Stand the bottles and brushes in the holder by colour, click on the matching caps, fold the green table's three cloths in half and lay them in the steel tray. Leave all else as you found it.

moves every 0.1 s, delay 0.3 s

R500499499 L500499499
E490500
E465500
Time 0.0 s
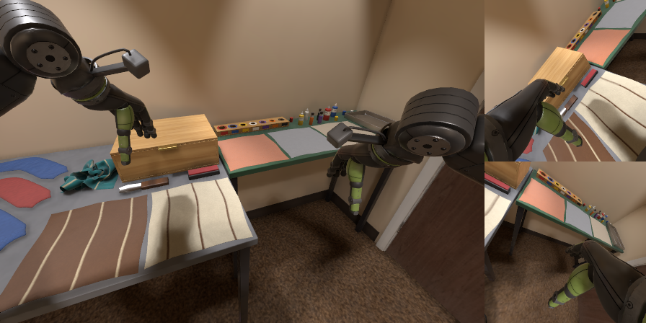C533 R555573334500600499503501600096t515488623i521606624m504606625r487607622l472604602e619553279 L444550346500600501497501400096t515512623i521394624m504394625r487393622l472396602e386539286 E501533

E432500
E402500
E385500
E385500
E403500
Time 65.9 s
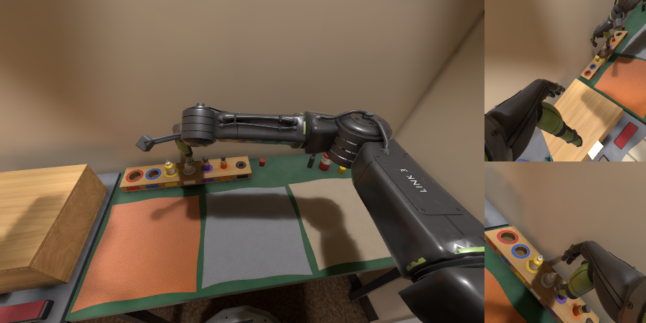C545 R459598357488598514455482588050t515514625i524579625m507579625r490540566l479539560e553558323 L379546290500600500479500402096t515512623i521394624m504394625r487393622l472396602e367552216 E492545

R539499503499504499500
R538499502498504499500
R539499503498505499500
R539499503498505499500
R539499503498504499500e529496491
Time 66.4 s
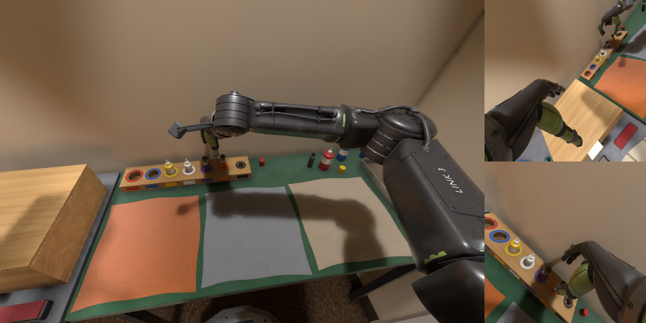C545 R479595359491599512462485591050t515514625i524579625m507579625r490540566l479539560e569555322 L379546290500600500479500402096t515512623i521394624m504394625r487393622l472396602e367552216 E492545

R539499503498504499500
R539499503498504499500
R539499502498504499500
R539499503498505499500
R538499503499505499500
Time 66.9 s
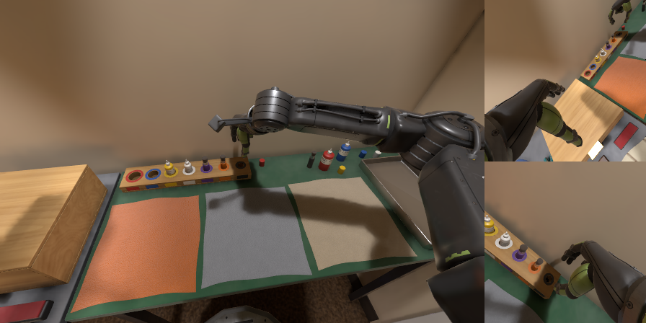C545 R500595361493599509470489595050t515514625i524579625m507579625r490540566l479539560e585555317 L378546290500600500479500402096t515512623i521394624m504394625r487393622l472396602e367552216 E492545

R539499503498504499500e525497485
R539499503498504499500e524497484
R539499503499504499500e521497482
R539499503498504499500
R539499503498505499500
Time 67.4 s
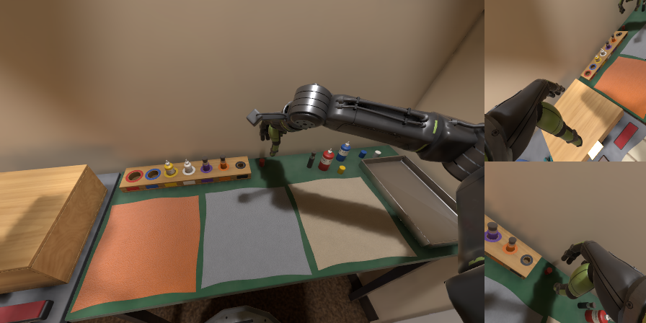C545 R521595363496600506478493597050t515514625i524579625m507579625r490540566l479539560e600555308 L378546290500600500479500402096t515512623i521394624m504394625r487393622l472396602e367552216 E492545

R539499504499505499500
R539499504499504499500
R539499503498504499500
R539500503498505499500
R539500503498505500500
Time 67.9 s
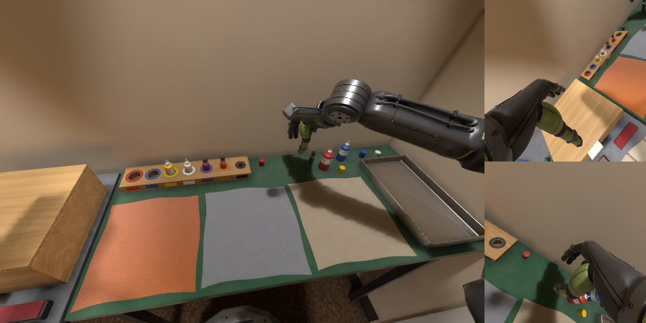C545 R543595365498600504486496599050t515514625i524579625m507579625r490540566l479539560e611554298 L378546290500600500479500402096t515512623i521394624m504394625r487393622l472396602e367552216 E492545

R538501503498504500500
R534508503499503499500
R526518503499503499500
R516524502e504502494
R506527501
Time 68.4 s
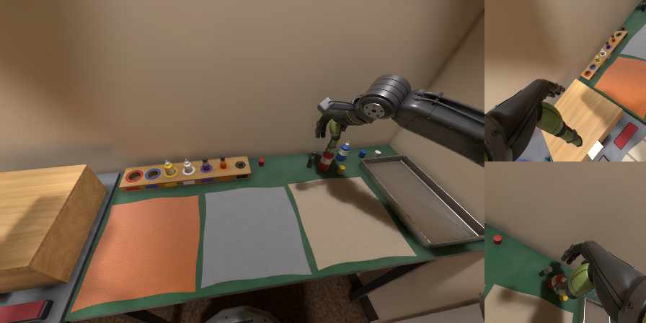C545 R564596367499600500494499600050t515514625i524579625m507579625r490540566l479539560e619555288 L378546290500600500479500402096t515512623i521394624m504394625r487393622l472396602e366552216 E492545

R501524500
R500519499
R500510499
R500504500
hold
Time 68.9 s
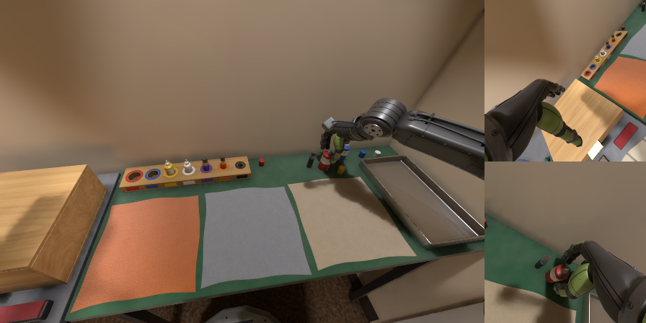C545 R569609367500600499496501600050t515514625i524579625m507579625r490540566l479539560e621557285 L378546290500600500479500402096t515512623i521394624m504394625r487393622l472396602e366552216 E492545

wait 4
R500499500
hold
R500499500
hold
hold
Rt500507500i500495500m500495500
hold
Rt500507500i500495500m500495500
Rt500505500i500496500m500495500
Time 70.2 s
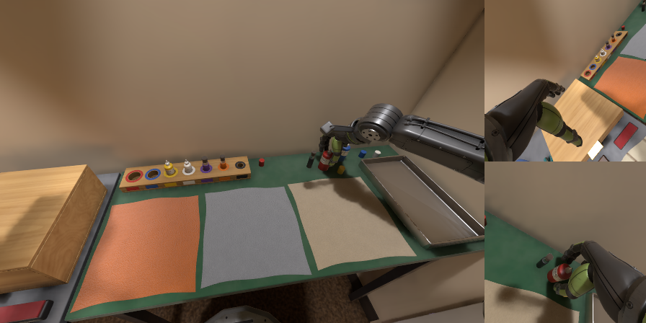C545 R569611367500600500496500600050t515514625i524579625m507579625r490540566l479539560e621558285 L378546290500600500479500402096t515512623i521394624m504394625r487393622l472396602e366552216 E492545

Rt500504500i500496500m500495500
Rt500505500i500496500m500495500
Rt500505500i500496500m500495500
Rt500500499i500496500m500498500
Ri500496501m499500500
